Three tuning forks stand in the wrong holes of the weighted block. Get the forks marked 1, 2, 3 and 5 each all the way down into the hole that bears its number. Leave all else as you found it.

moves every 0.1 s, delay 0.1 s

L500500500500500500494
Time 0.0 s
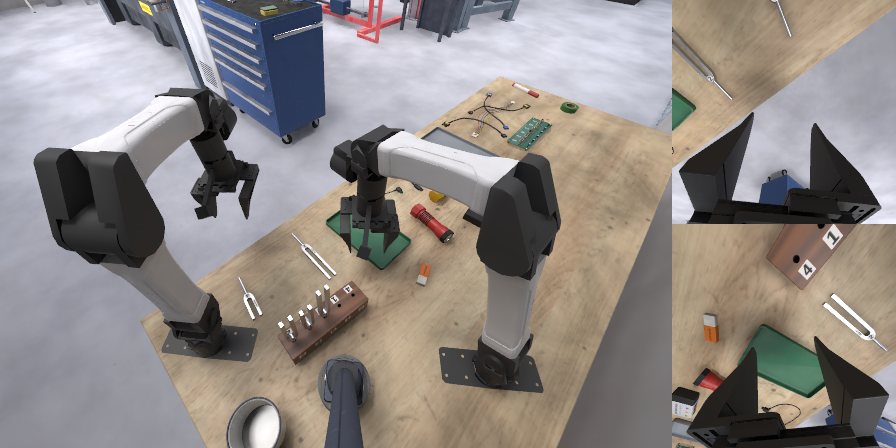C552 R516636337502600498400502509075 L435627354500600497400500509075

R513496507505499500500 L506502492501505499500
R533489517512497500500 L515505480503513498490
R548483524518495501500 L521507469505519498500
R552479526520494501500 L523506466506521498494
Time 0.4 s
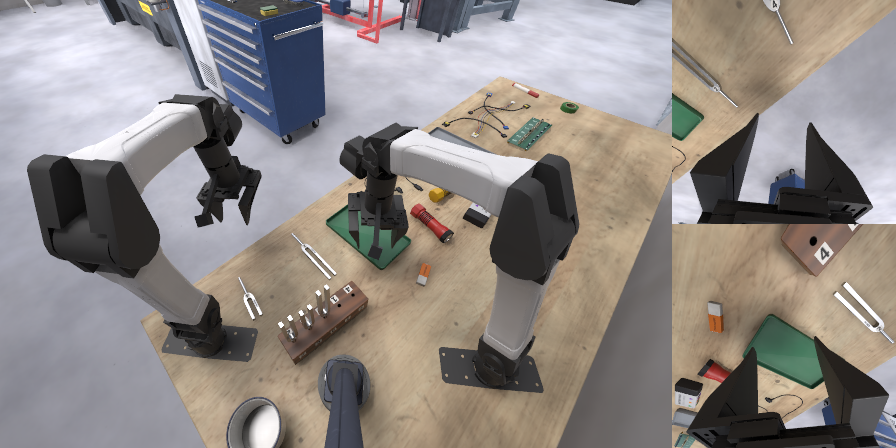C552 R524634341502600507400501506075 L439628349501600499402502520063

R551480526520494500500 L523506466505521498500
R550483526519494500500 L523507465504521498494
R550484524519494500500 L523508464504521498500
R550483523519494500500 L524508464505520498494
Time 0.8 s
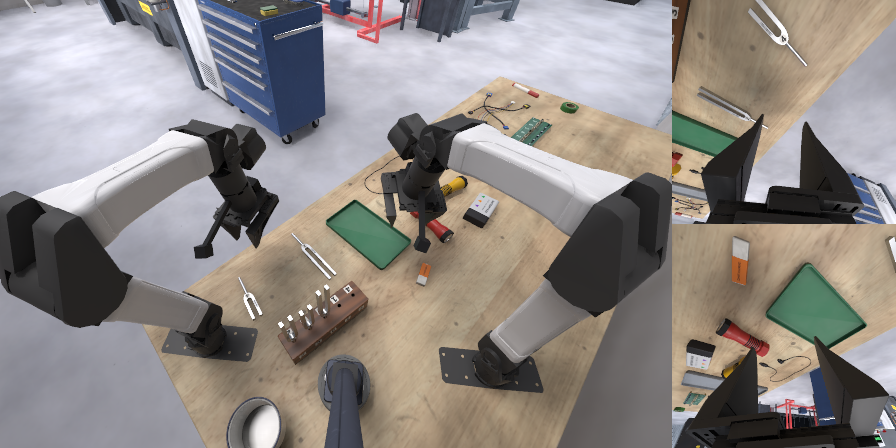C552 R542628351499595532400499499075 L448631337505600505411502546051

R539486517515496500500 L524508464505519499500
R521492509508498500500 L523507463505519499500
L515506472503515499500
L507503485
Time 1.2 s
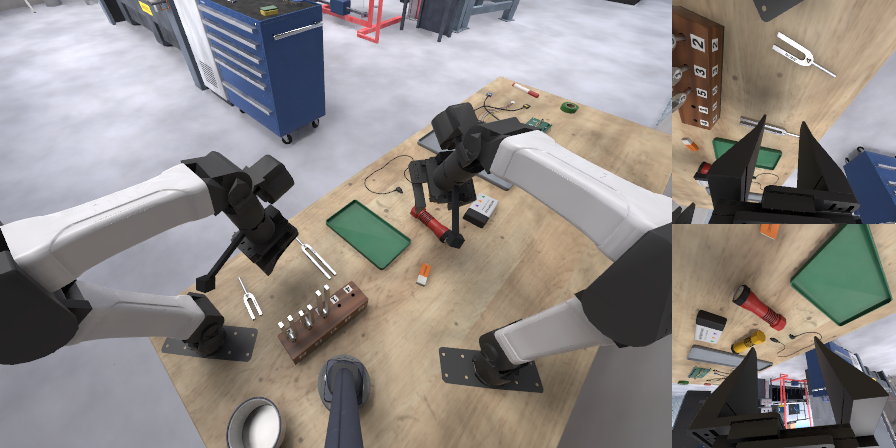C552 R555623357498588547400500494075 L457633322510599510429500571045

hold
hold
L501499498501499500500
L511489490503501499500
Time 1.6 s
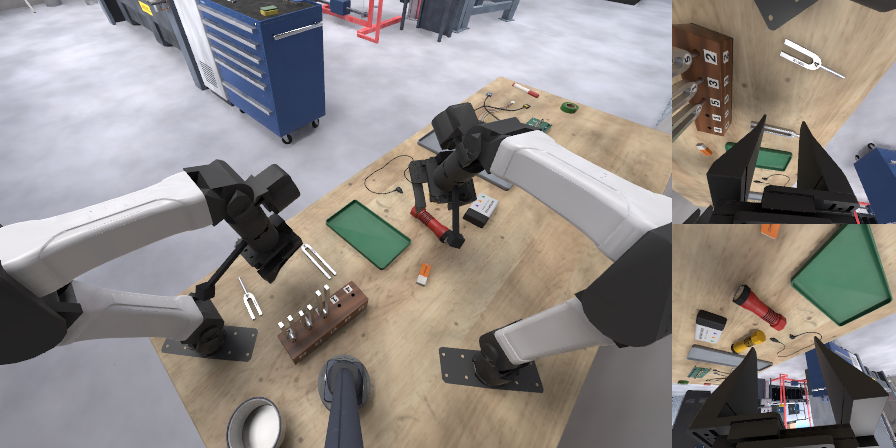C552 R555623357498588547400500494075 L458633321511599510430501572045

L523477480504503498500
L531469474505504498500
L532469474505503498500
L531471473504503499500
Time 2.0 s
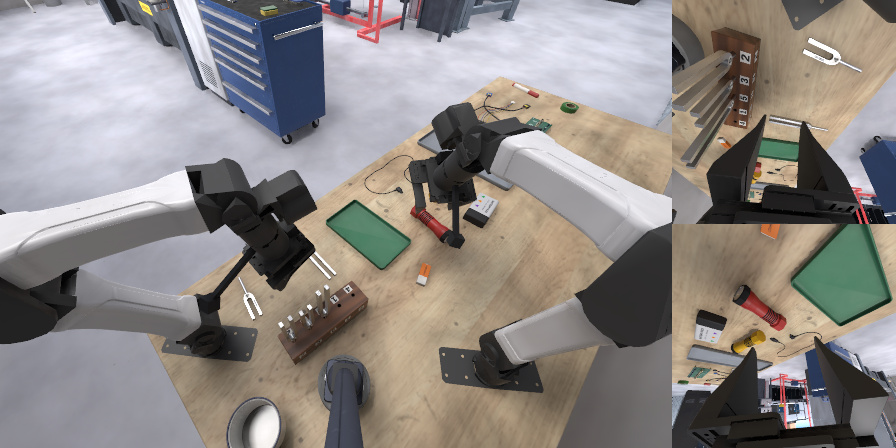C552 R555623357498588547400500494075 L468624312514598515434498575045

L531472473504503498500
L531475473505503498500
L529482474505503497500
L520498482503502498500
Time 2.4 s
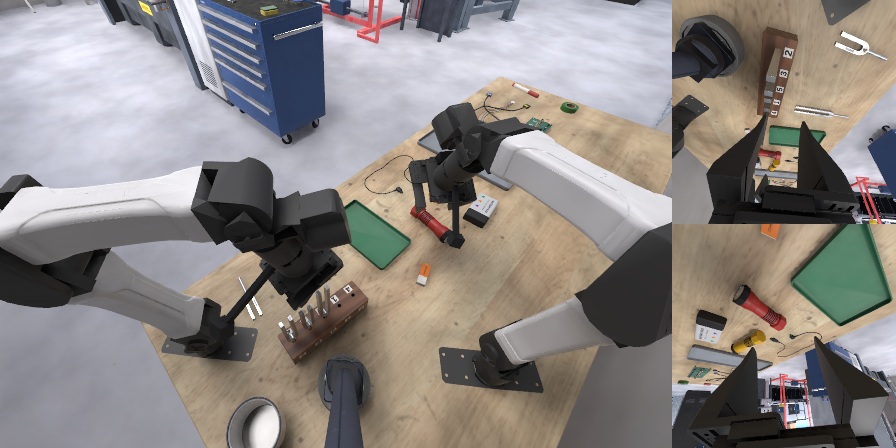C552 R555623357498588547400500494075 L479615303518597519437496578045

L509514491502501499500
L502523497
L499525499
L499516500500500500500
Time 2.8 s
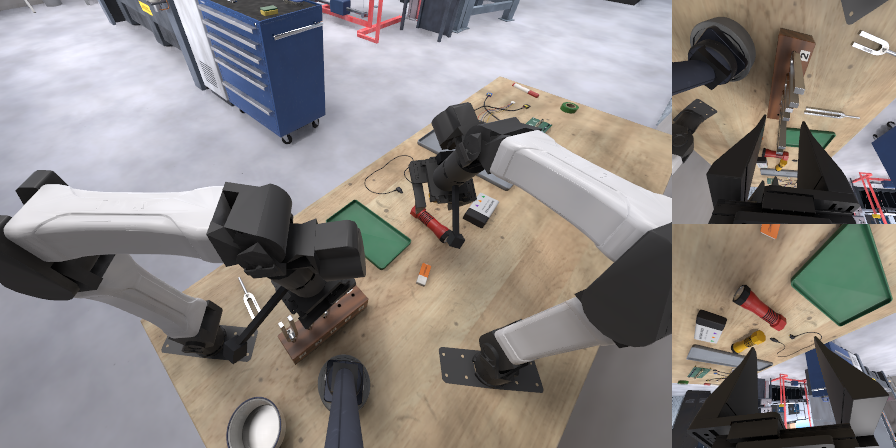C552 R555623357498588547400500494075 L482622299519596521438495579045

L499507500
hold
L499501500
L499502500500500500487
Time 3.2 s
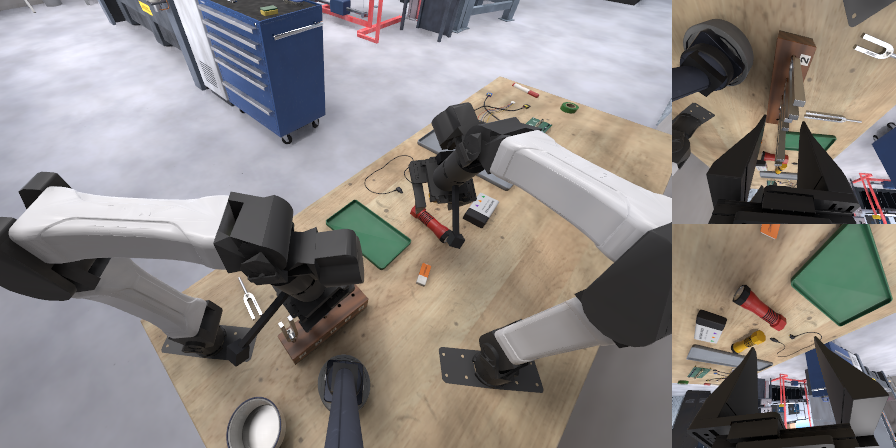C552 R555623357498588547400500494075 L482623299519596521438495579045

L499509501499501499500
L498517502498502498500
L498519502
L499516502499500499500
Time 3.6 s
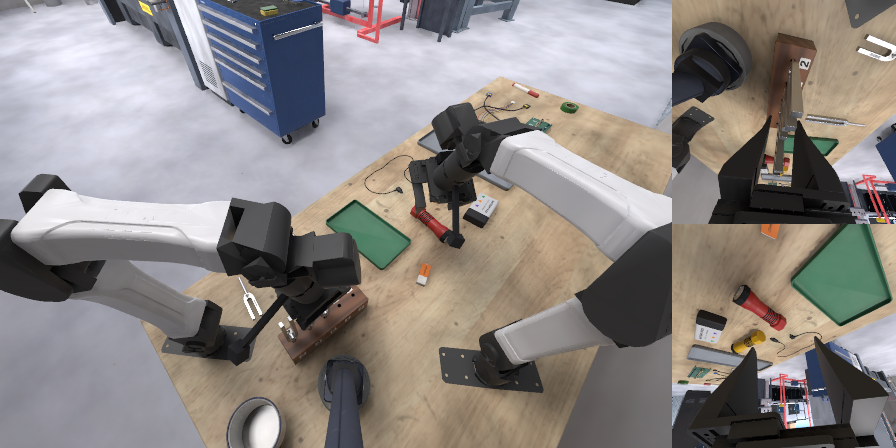C552 R555623357498588547400500494075 L482628299520596519439497579032

L500509501
hold
hold
L500501500499501500487
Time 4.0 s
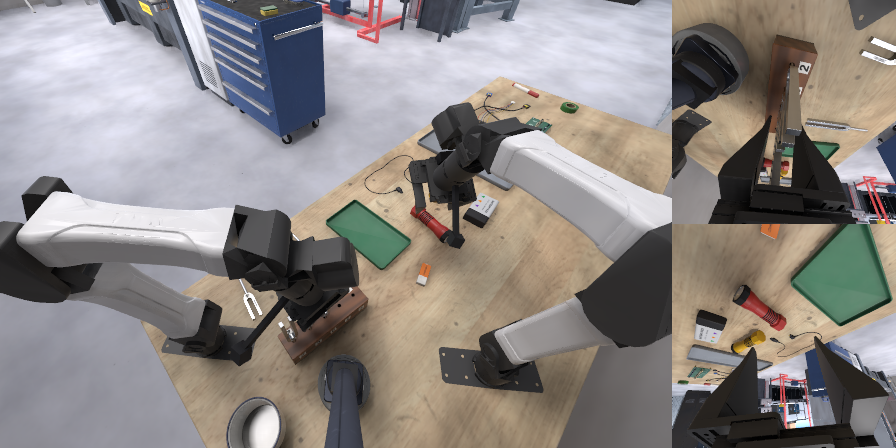C552 R555623357498588547400500494075 L482631300520596519439498579032

hold
hold
L500501501500500499500
L500501501500500499481
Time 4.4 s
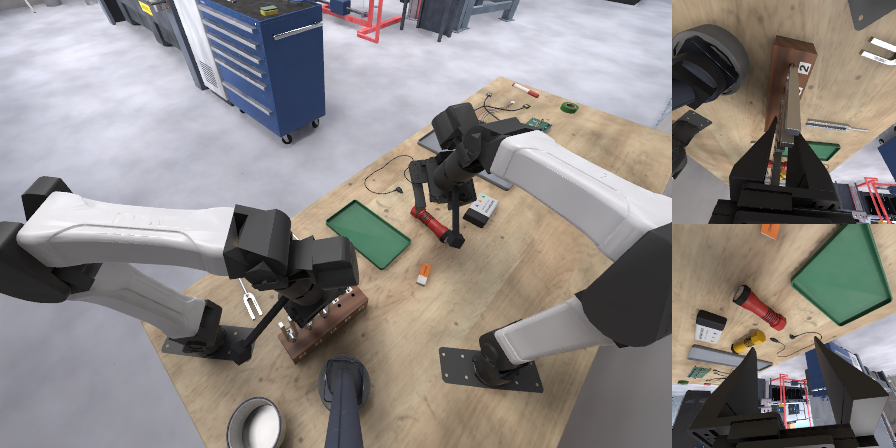C552 R555623357498588547400500494075 L482631300520596518439498580019

hold
hold
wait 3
L500492500500500501500
L501484500
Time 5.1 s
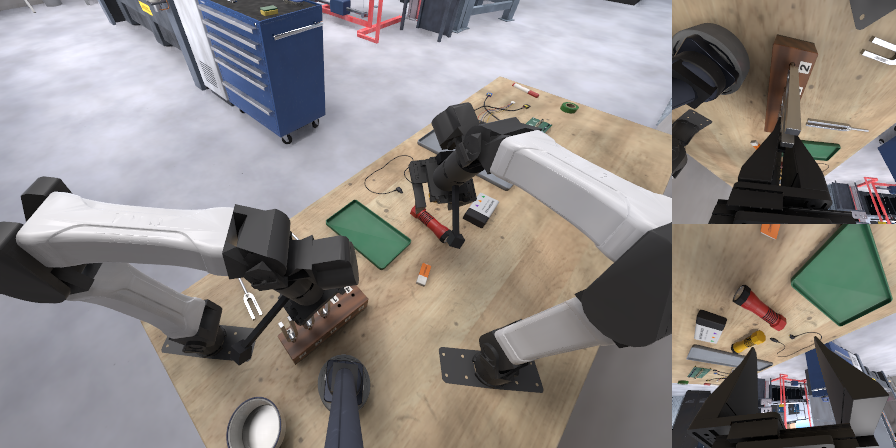C552 R555623357498588547400500494075 L482631300521596518439498579009

L501477501500500501500
L501476501
L501475501
L501477500
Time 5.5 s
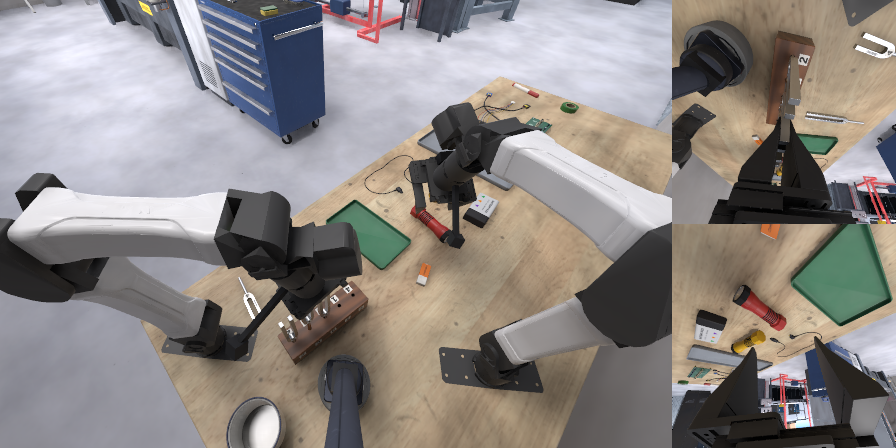C552 R555623357498588547400500494075 L482621300520596518439498579009

L501485500
hold
hold
L511495494
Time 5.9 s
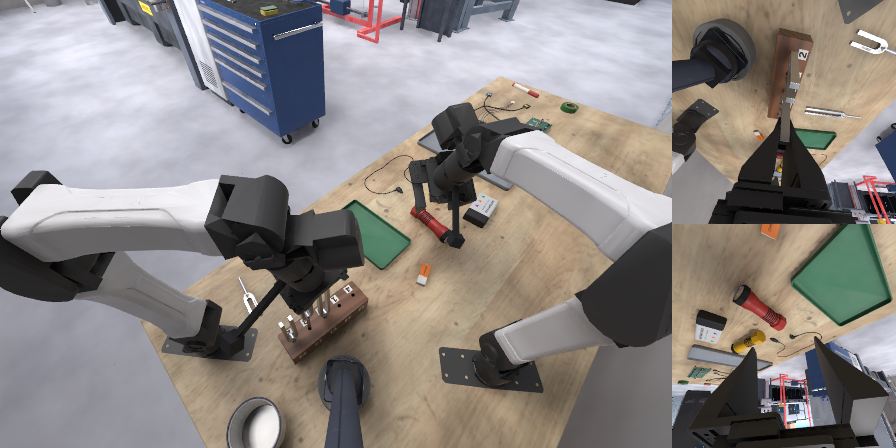C552 R555623357498588547400500494075 L482618300519596518439497579009

L522492490
L533493500500500499500
L535496514500500498500
L534498524
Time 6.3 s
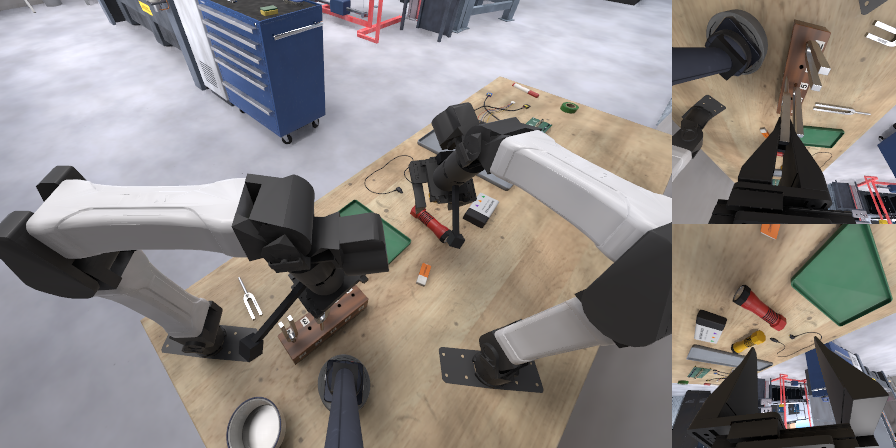C552 R555623357498588547400500494075 L490616299519596518439498579009

L530498529
L514501529
L498504525
L493507516
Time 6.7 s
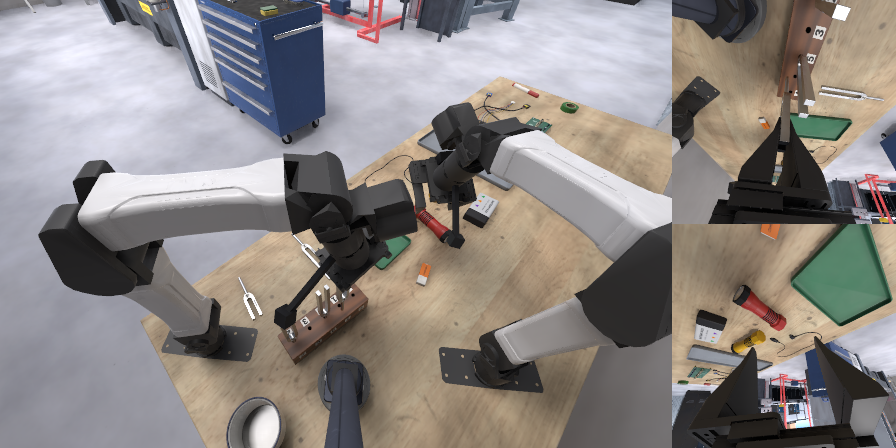C552 R555623357498588547400500494075 L498617309520596518439498579009

L495508507499501499500
L499505502
hold
L500499501
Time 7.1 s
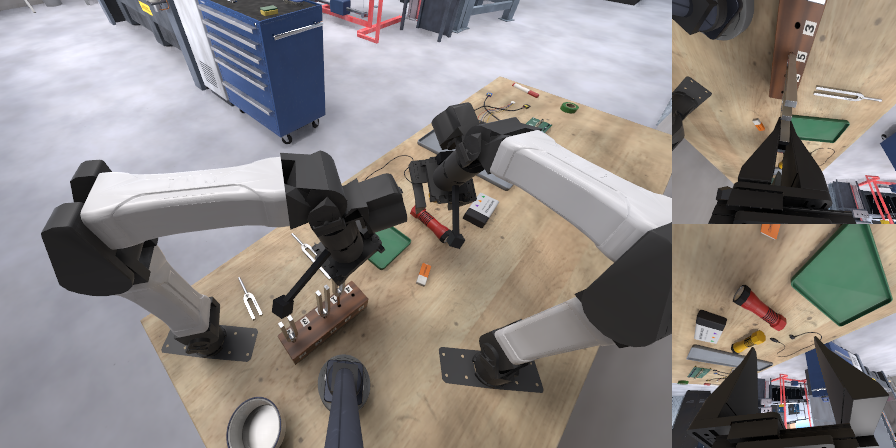C552 R555623357498588547400500494075 L497620312520596517439499580009

hold
hold
L501500499
L502501498
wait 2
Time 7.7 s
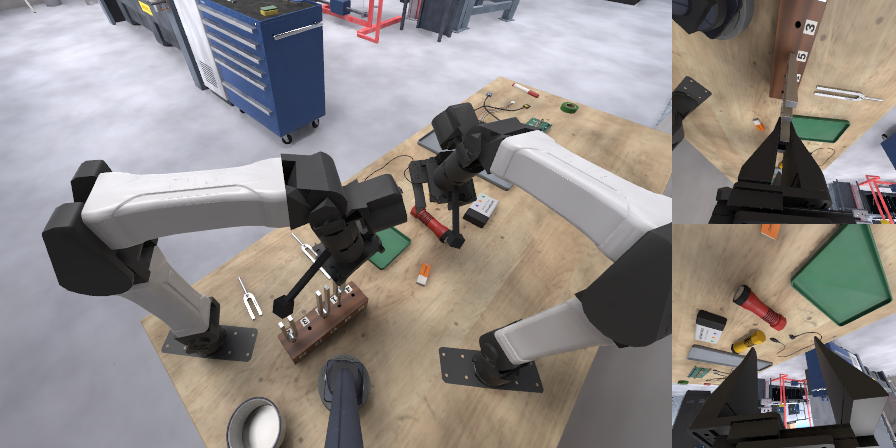C552 R555623357498588547400500494075 L497620312520596517440499580009

L501501499
L501502499501500499500
L501502499
hold
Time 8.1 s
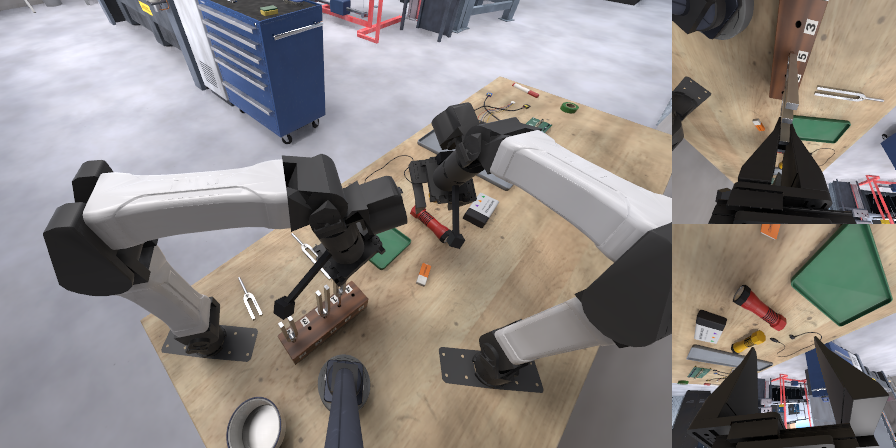C552 R555623357498588547400500494075 L497621312520596517440498580009

hold
L500502500
L500505500
L499508499
L499507499
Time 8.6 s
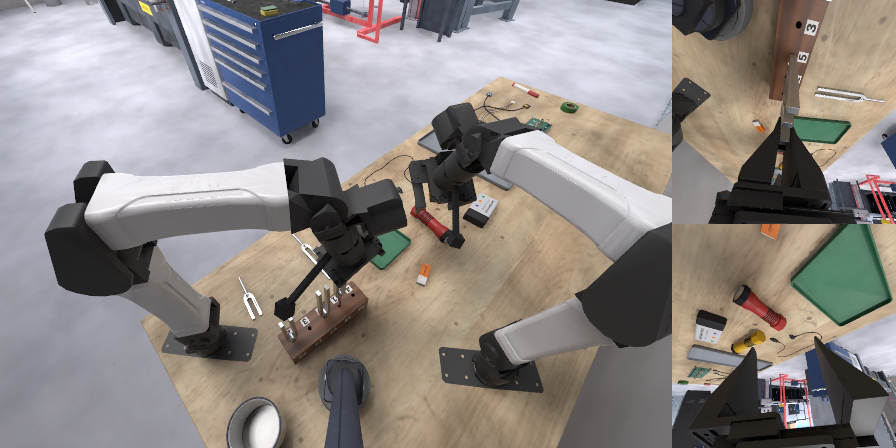C552 R555623357498588547400500494075 L497622312520596517440498580009

L499505499
hold
hold
hold
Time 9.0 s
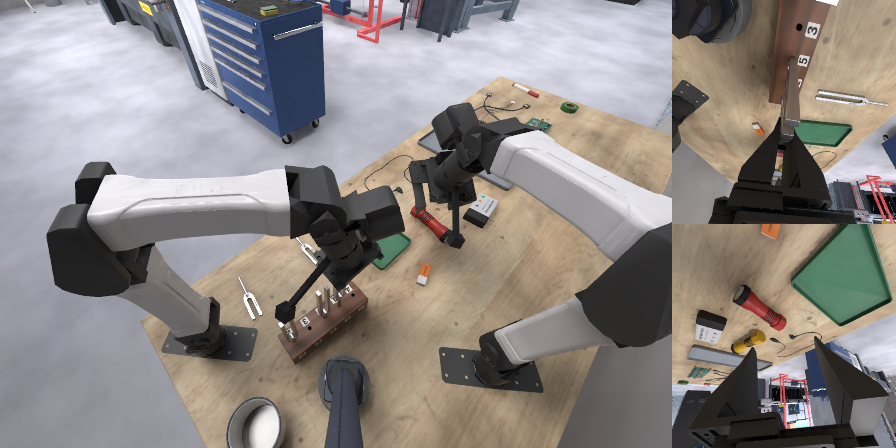C552 R555623357498588547400500494075 L497624311521596517440499580009

L500505500
L501511501500499500500
L500512501
L500510500
L500511500500500499500
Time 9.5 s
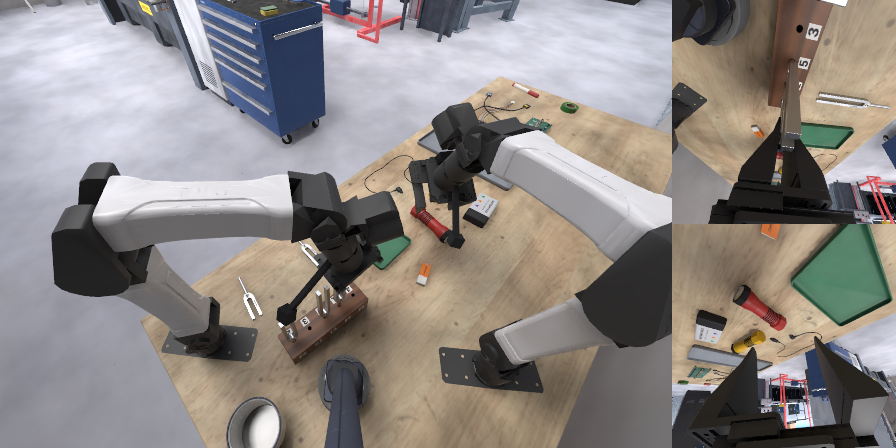C552 R555623357498588547400500494075 L498627312520596517440499580009

L500510500
L500507500
hold
hold
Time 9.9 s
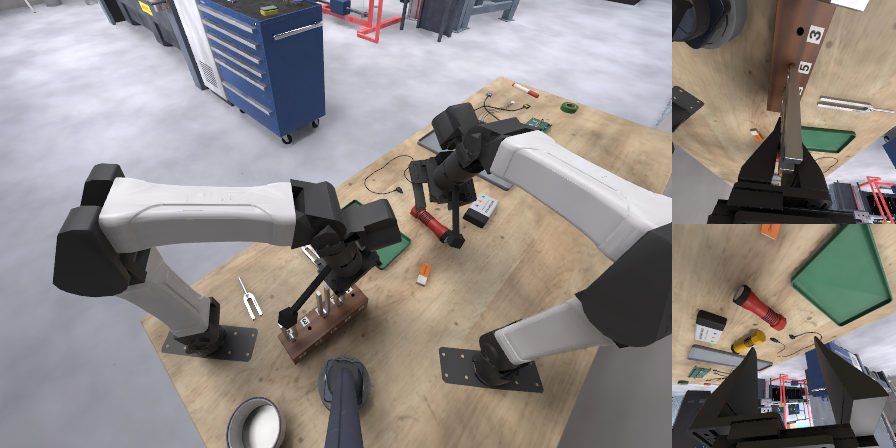C552 R555623357498588547400500494075 L498631311521596517440499580009

L500501500500500500523
L500499501
hold
hold
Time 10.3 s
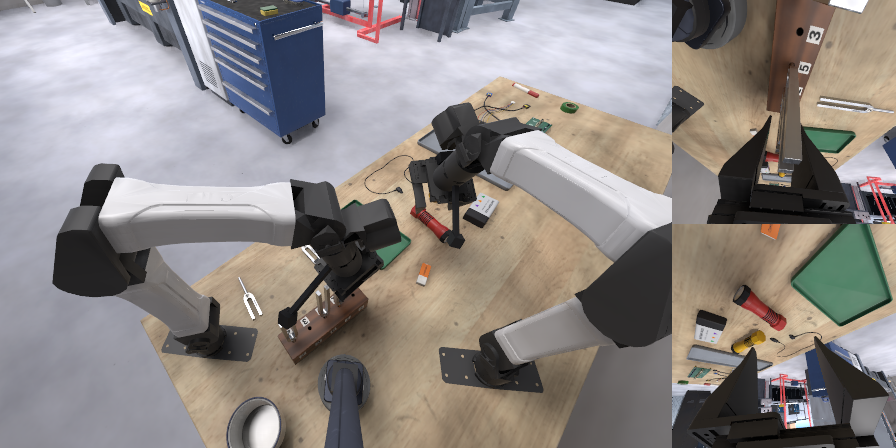C552 R555623357498588547400500494075 L497631312520596517440499580032

hold
hold
hold
hold
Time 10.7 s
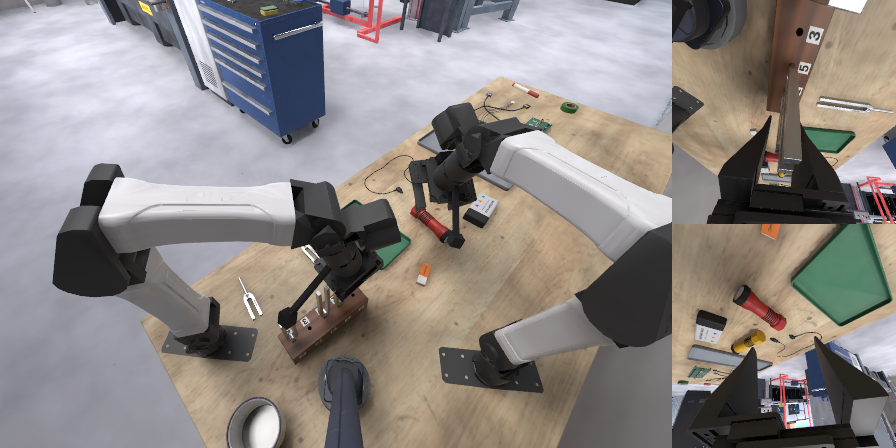C552 R555623357498588547400500494075 L497631311520596517440499580032

L492490494503499497500
L483480488506499494500
L477473485507499492500
L478475486507499493500
L484485490505499496500
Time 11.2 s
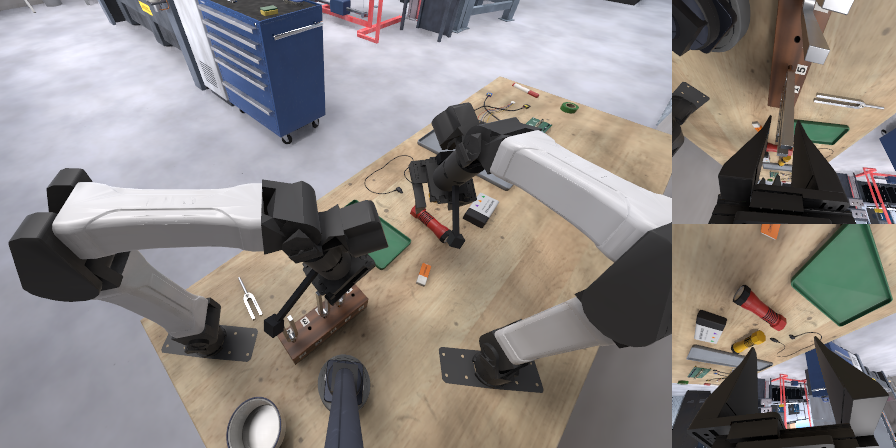C552 R555623357498588547400500495075 L493624308527594523439498579032

hold
hold
hold
L497506502500498500500
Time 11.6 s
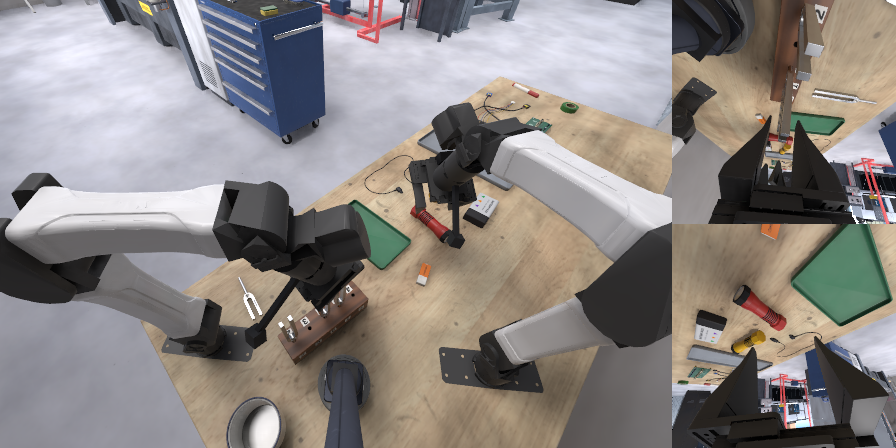C552 R555623357498588547400500494075 L490620306531591527439498579032

L498510503501498500488
L499509502
hold
L500501502500498499500
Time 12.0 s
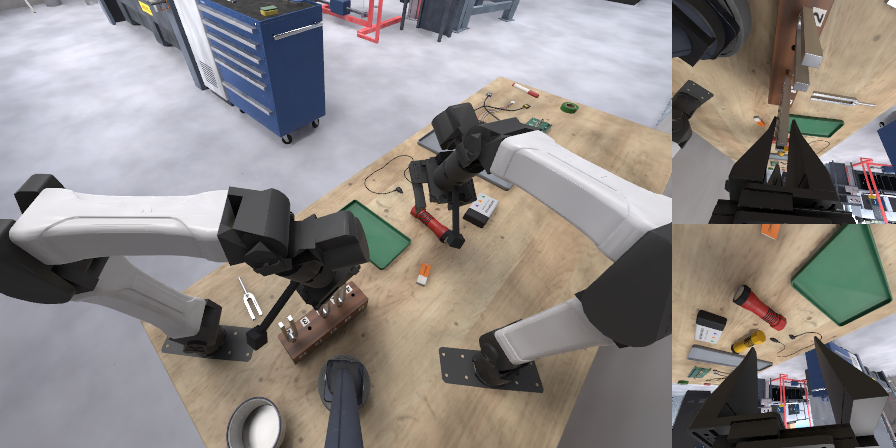C552 R555623357498588547400500494075 L490623306531591527438497579020

L500500501500499499480
hold
hold
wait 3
L500491501500499500500
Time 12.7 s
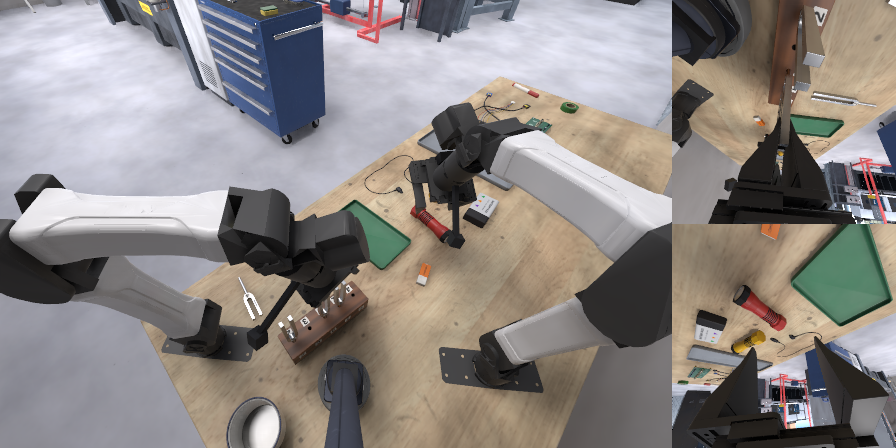C552 R555623357498588547400500494075 L490623306531591527438497578009

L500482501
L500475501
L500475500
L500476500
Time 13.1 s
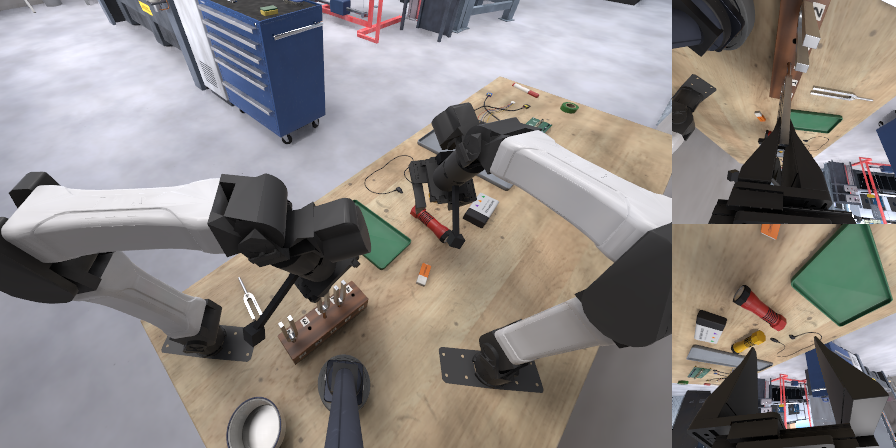C552 R555623357498588547400500494075 L490617306531591527438497578009

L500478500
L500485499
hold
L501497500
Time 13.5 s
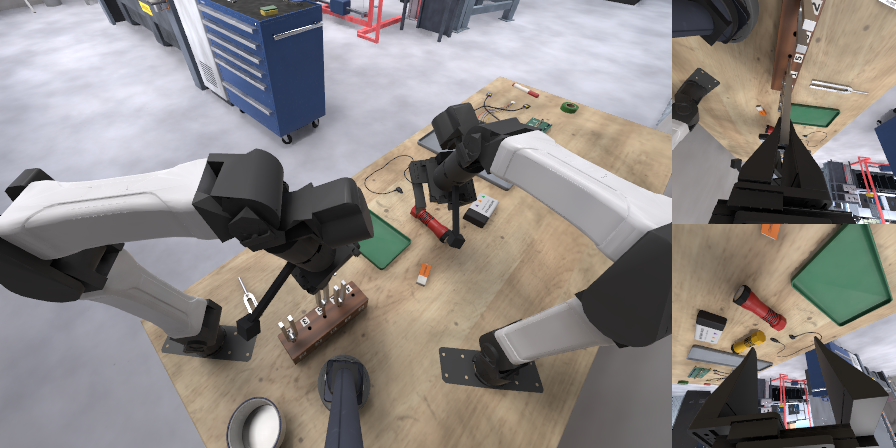C552 R555623357498588547400500494075 L489610306530591527437497578009

hold
L500497499
L493497493501500500500
L485496487
L480497485501500500500
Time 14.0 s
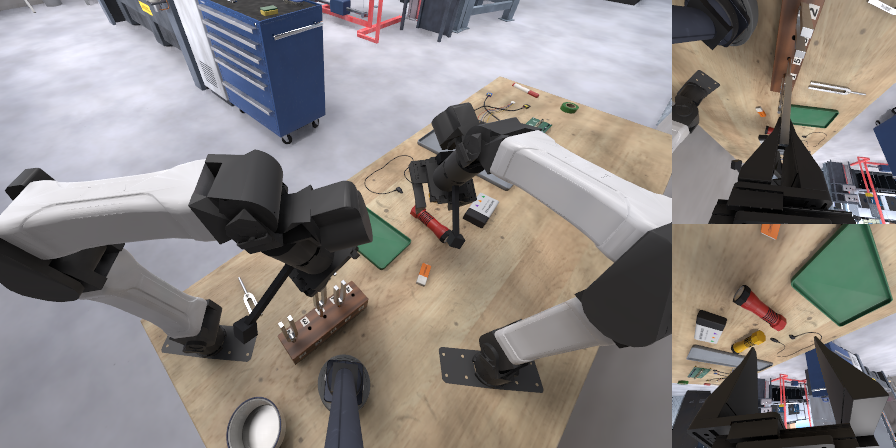C552 R555623357498588547400500494075 L488610305530591527438497578009

L479501487
L488507492501499500500
L496509496501499499500
L501507499
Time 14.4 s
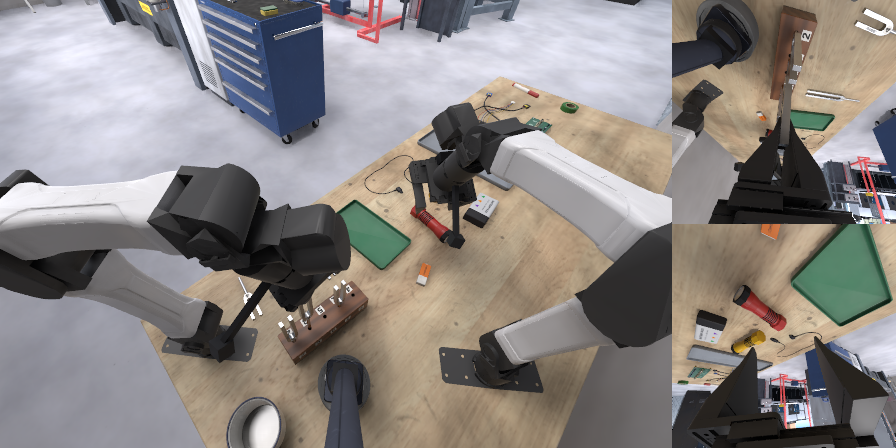C552 R555623357498588547400500494075 L482611300530591528438496578009

L501502500
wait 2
L499501502
L499502503500498498500
L499502502
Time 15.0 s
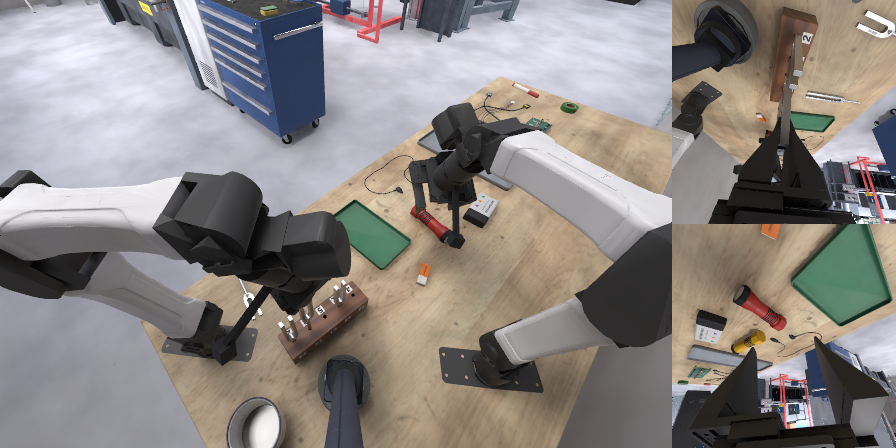C552 R555623357498588547400500494075 L482612300530591528438496578009

hold
hold
L501502502
L502503502500499500500
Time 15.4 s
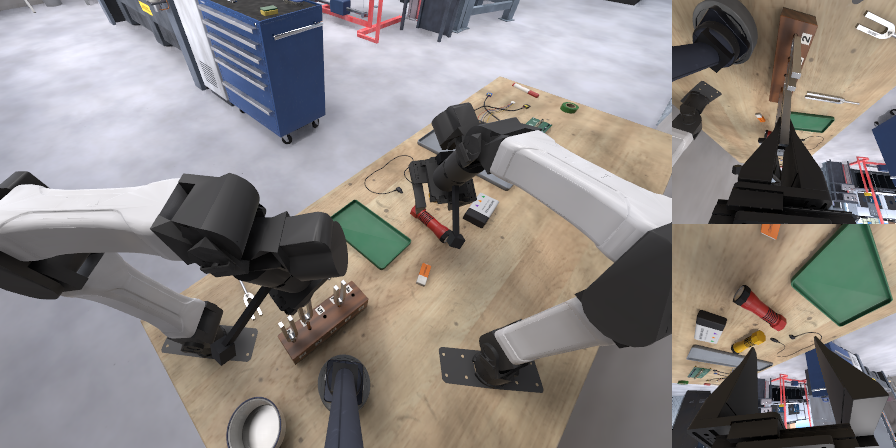C552 R555623357498588547400500494075 L482613300530591528437497578009

L501503502
hold
hold
hold
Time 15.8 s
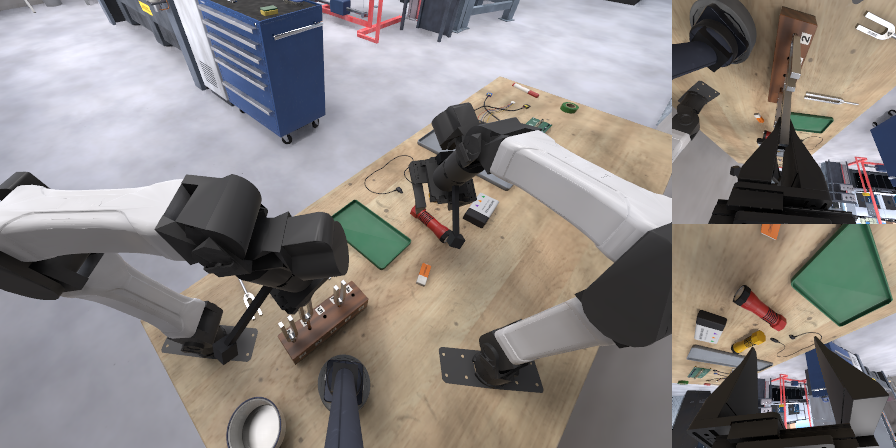C552 R555623357498588547400500494075 L482613301529591529436496577009

L502502500500500499500
L502504499
L501507499501500498500
L499508500
hold
